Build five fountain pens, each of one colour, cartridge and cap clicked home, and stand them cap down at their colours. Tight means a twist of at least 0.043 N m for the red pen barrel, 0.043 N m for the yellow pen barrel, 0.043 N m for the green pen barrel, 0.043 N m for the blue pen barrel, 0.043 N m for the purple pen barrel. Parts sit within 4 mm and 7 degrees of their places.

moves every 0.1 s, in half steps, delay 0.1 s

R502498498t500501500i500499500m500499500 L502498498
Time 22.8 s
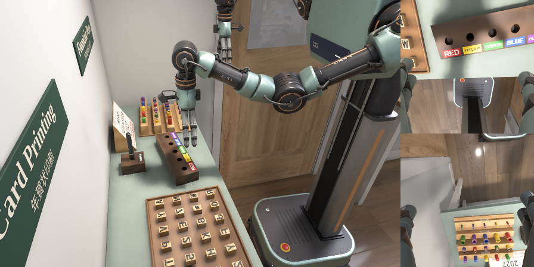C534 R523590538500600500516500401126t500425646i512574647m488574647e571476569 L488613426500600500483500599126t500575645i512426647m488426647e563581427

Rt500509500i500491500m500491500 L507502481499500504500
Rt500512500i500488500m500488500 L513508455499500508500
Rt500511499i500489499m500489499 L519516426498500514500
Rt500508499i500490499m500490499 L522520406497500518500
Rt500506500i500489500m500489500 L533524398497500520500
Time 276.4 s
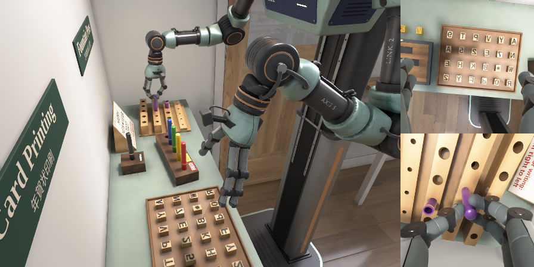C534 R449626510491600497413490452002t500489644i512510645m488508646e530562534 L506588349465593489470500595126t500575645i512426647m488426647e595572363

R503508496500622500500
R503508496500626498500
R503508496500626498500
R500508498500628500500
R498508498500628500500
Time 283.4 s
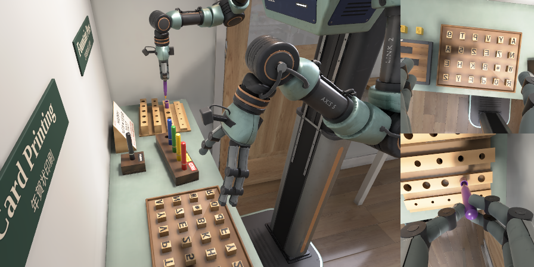C534 R459609523499600509484491598002t500490644i512510645m488509646e531547552 L506588349465593489470500595126t500575645i512426647m488426647e596572363

R500498500
hold
hold
hold
hold
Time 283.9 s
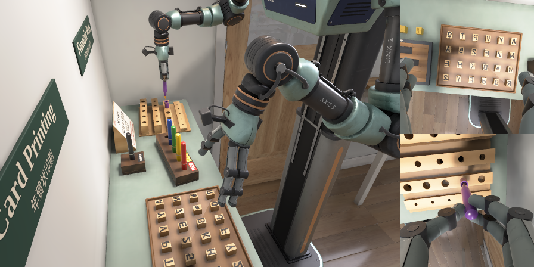C534 R459609523499600509484491598002t500490644i512510645m488509646e531546552 L506588349465593489470500595126t500575645i512426647m488426647e596572363

R502498498
hold
R502504498500500498500
R502510500503500494500
R502516500
R502520498503500496500
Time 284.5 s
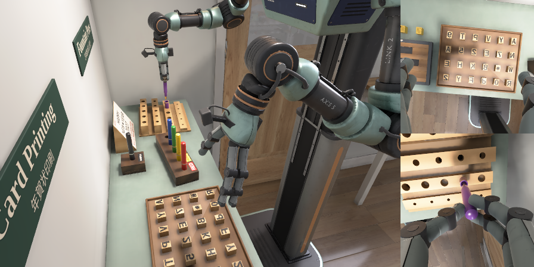C534 R459611523502599510484490598002t500490644i512510645m488509646e530549550 L506588349465593489470500595126t500575645i512426647m488426647e596572363

R502528498
R502532498
R502534498
R502532498
R502520500
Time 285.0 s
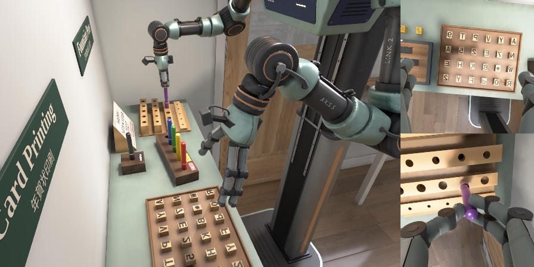C534 R459619523503599511484490598002t500490644i512510645m488509646e531555544 L506588349465593489470500595126t500575645i512426647m488426647e596572363

hold
hold
hold
Rt500509496i500492497m500492497
Rt500501500i500499500m500499500
Rt500499500i500501500m500501500
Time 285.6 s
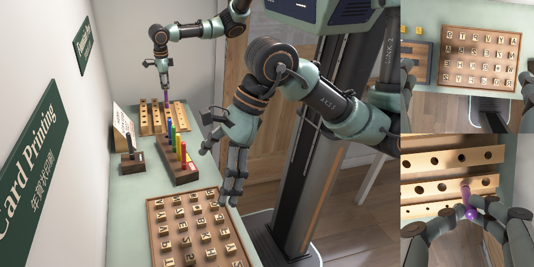C534 R459621523503599511484490598003t500490644i512510646m488509646e532556543 L506588349465593489470500595126t500575645i512426647m488426647e596572363

R502502500t500498500i500502500m500502500
R504518503493500503500t500497499i500503499m500503499
R504534503487500504500t500495500i500505500m500507500
R503546505487500504500t500493500i500507500m500508500
R501548504490500502500t500495501i500505501
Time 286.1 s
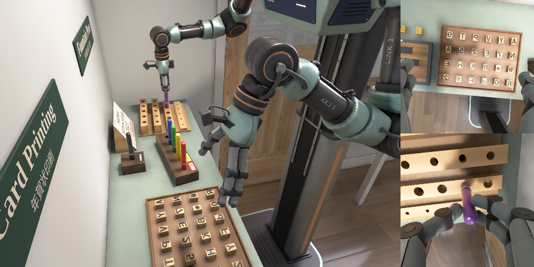C534 R459624523501600507484494598011t500485644i512514646m488514646e533555544 L506588349465593489470500595126t500575645i512426647m488426647e596572363

R502550502493500503500m500502500
R500550498t500499501
R503542496
R502530498
R502516500500500500500
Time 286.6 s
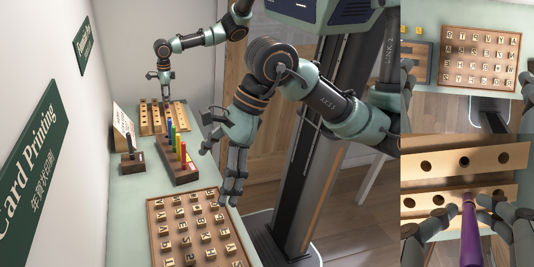C534 R459637524500600501484499599022t500480645i512519646m488519646e534559539 L506588349465593489470500595126t500575645i512426647m488426647e596572363

hold
R502498500
hold
Rt500504500i500496500m500497500
Ri500495500m500496500
Rt500504500i500495500
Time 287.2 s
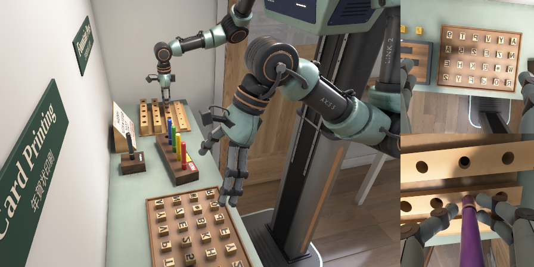C534 R459640524500600501484499599020t500481645i512518647m488518646e534560538 L506588349465593489470500595126t500575645i512426647m488426647e596572363

Rt500504500i500495500m500496500
Rt500504500m500496500
R502500500t500501500i500499500m500501500
Rt500504498i500497498m500498499
R502502500t500508496i500494497m500495498
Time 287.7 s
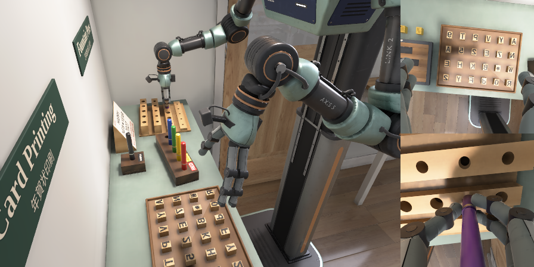C534 R459640524500600501484499599011t500486646i512513647m488514646e534560538 L506588349465593489470500595126t500575645i512426647m488426647e596572363

R502502498t500509496i500492497m500493498
R502502498m500493498
R502504500t500509496i500492497
R504510503t500510496i500491497m500492497
R506518503t500512495m500491497
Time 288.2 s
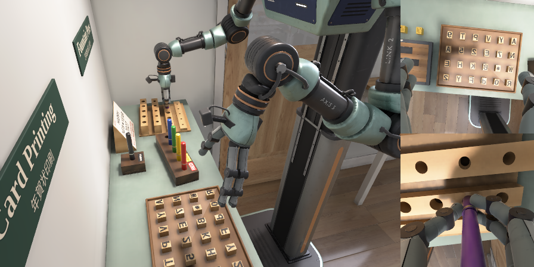C534 R459640524500600501484499599007t500487644i512511646m488513646e534560537 L506588349465593489470500595126t500575645i512426647m488426647e596572363

R505528505500500498500i500491497
R507534505501500496500m500491497
R511540508499502494500t500512495
R513548510
R513548510
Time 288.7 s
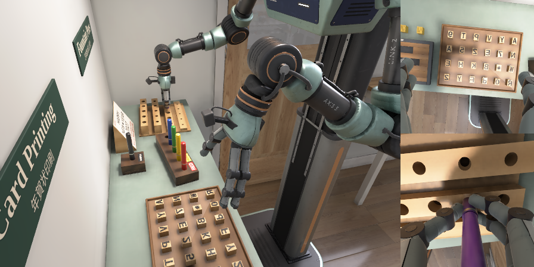C534 R458642524500600502484498599006t500488644i512510645m488512645e533561536 L507588348464593489470499595126t500575645i512426647m488426647e596572363

hold
hold
hold
R509530505499502496500
R508516503500500498500
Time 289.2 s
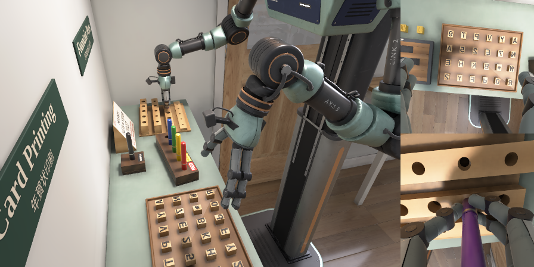C534 R458642524500600502484498599006t500488644i512510645m488512645e532561536 L507588348464593490470499595126t500575645i512426647m488426647e595572364

R504506501
R504494501500500500500
R504474499
R504454499
R502448498500506500500
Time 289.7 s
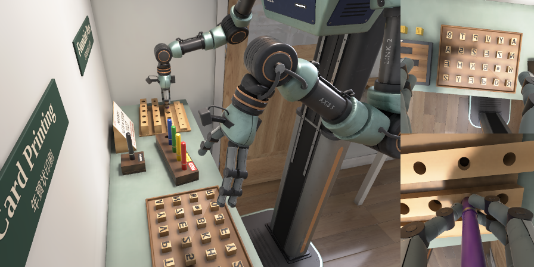C534 R458640524500600502484498599006t500487644i512510646m488512646e534561538 L505588349465593489470500595126t500575645i512426647m488426647e595572363

R503454494500514500500
R504458474500526500500
R507460451500536500500
R508472422500536500500
R512490405500532500500
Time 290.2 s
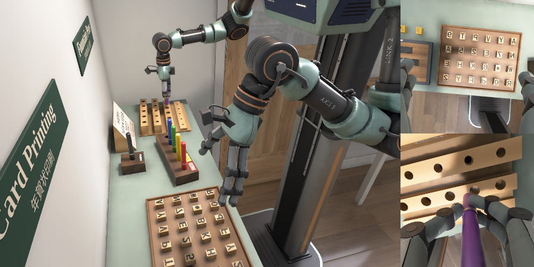C534 R459628519500600502501498600006t500488644i512510646m488512646e534558541 L506588349465593489470500595126t500575645i512426647m488426647e595572363

R514498395500530500500
R514500393500530500500
R512500393500528500500
R514502393500528500500
R514502393500530500500
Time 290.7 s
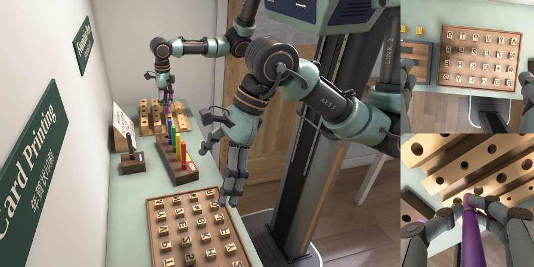C534 R462628492500600502528498596006t500488644i512510646m488512646e537571517 L506588349465593489470500595126t500575645i512426647m488426647e595572363

R512500395500530500500
R511500399500528500500
R512502409500524500500
R510512435500518500500
R506520460498512502500
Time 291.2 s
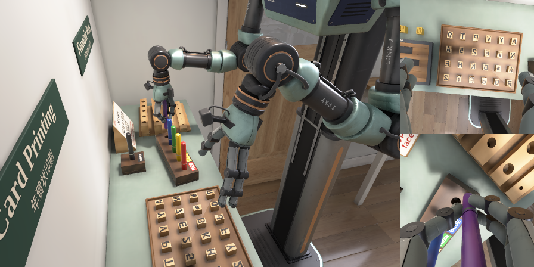C534 R464628466501600502551498586006t500488644i512510646m488512646e540574488 L506588349465593489470500595126t500575645i512426647m488426647e596572363

R504516484
hold
hold
hold
hold
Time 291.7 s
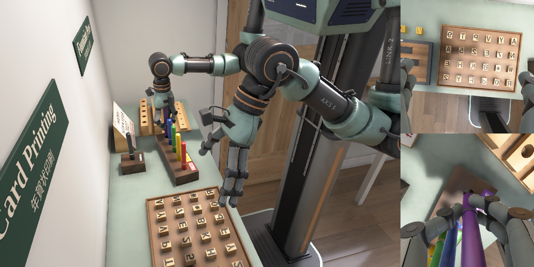C534 R465631460501600501556499583006t500488644i512510646m488512646e541574483 L506588349465593489470500595126t500575645i512426647m488426647e596572363

hold
R500498502
hold
hold
R502500502
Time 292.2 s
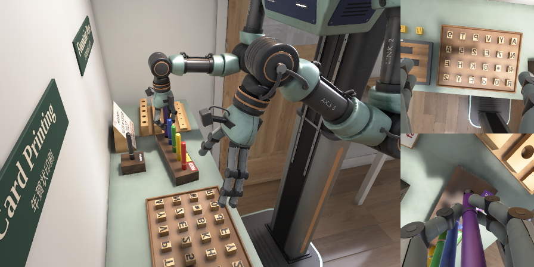C534 R465631460501600501556499583006t500488644i512510646m488512646e541574483 L506588349465593489470500595126t500575645i512426647m488426647e596572363

hold
hold
R502508502
R502520502502500498500
R502526502
R500526500
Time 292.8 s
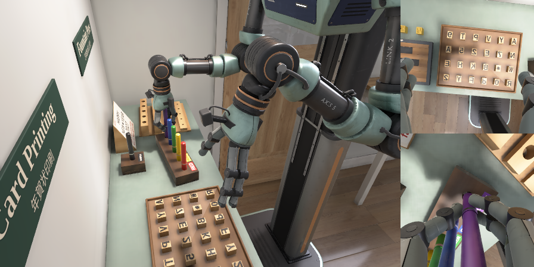C534 R465634461501600502556497583006t500488644i512510646m488512646e540574484 L506588349465593489470500595126t500575645i512426647m488426647e596572363

R502530502
R502530502
R502518500
R502504500
hold
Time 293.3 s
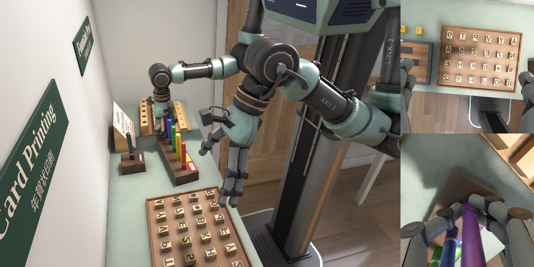C534 R465640460501600502556497583006t500488644i512510646m488512646e539574484 L506588349465593489470500595126t500575645i512426647m488426647e596572363

hold
Rt500506497i500496498m500495498
R502500502500502500500t500499500i500499500m500499500
Rt500499500i500502500m500502500
R502496500t500498500i500503500m500503500
R502476500t500497500i500504500m500504500
R502450500t500495500i500507500m500505500
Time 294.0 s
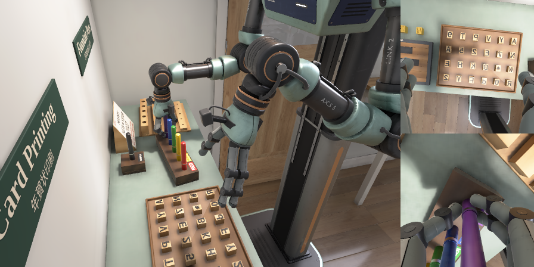C534 R465640460501600502557497582012t500485645i512512646m488515646e539574484 L506588349465593489470500595126t500575645i512426647m488426647e596572363

R500422500
R502406500i500505501
R502400500t500498501m500501501
R504406503
R509426505
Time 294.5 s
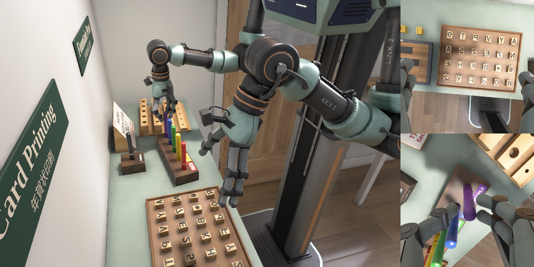C534 R465619460501600502556498582022t500480645i512519646m488519646e540574482 L506588349465593489470500595126t500575645i512426647m488426647e596572363

R521448507
R533472511
R538488514
R529498510
hold
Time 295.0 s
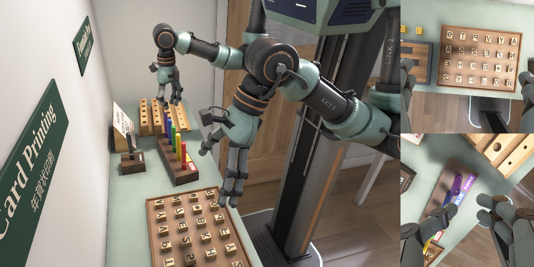C534 R472609463501600502556498582023t500479646i512519647m488519647e544574481 L506588349465593489470500595126t500575645i512426647m488426647e596572363

hold
hold
hold
hold
R521490521497498508500t500492500i500508500m500508500
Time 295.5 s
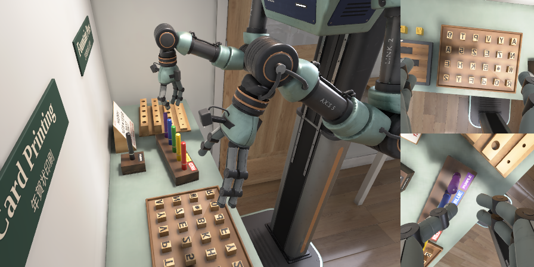C534 R472609463501600502556497582023t500479646i512519647m488519647e545574481 L506588349465593489470500595126t500575645i512426647m488426647e595572363

R542484543494498513500t500487500i500514500m500514500
R562478562493500519500i500512500
R568476571493502521500
R563478564495500519500
R547482549496500514500
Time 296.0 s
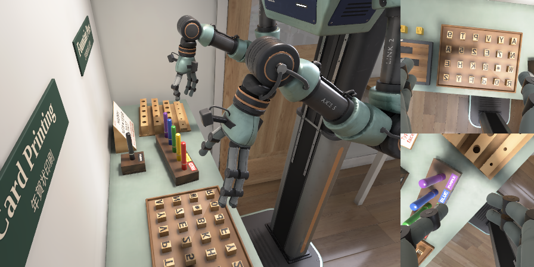C534 R484605476487599498556509582049t500467646i512532647m488533647e560574497 L506588349465593489470500595126t500575645i512426647m488426647e596572363

R525490524497500508500
hold
hold
hold
hold
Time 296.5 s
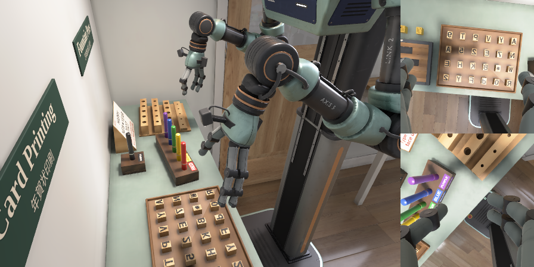C534 R488603480482598496555514582050t500466646i512533647m488533647e568570512 L506588349465593489470500595126t500575645i512426647m488426647e595572363

R502498502
hold
hold
hold
hold
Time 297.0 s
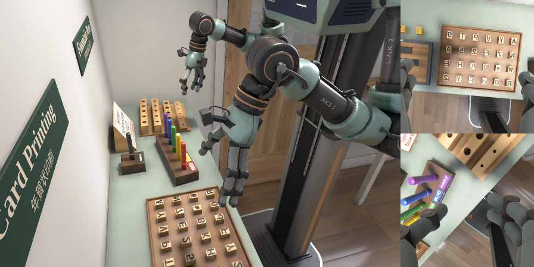C534 R488603480482598496555513582050t500466646i512533647m488533647e568570512 L506588349465593489470500595126t500575645i512426647m488426647e595572363

hold
hold
hold
hold
hold
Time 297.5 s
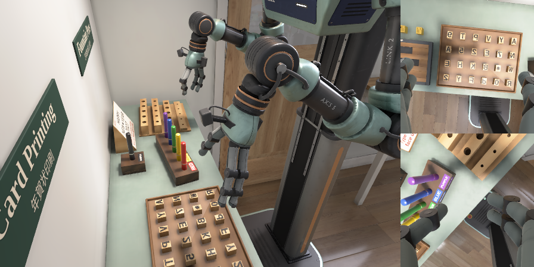C534 R488603480482598496555513582050t500466646i512533647m488533647e568570512 L506588349465593489470500595126t500575645i512426647m488426647e595572363

done
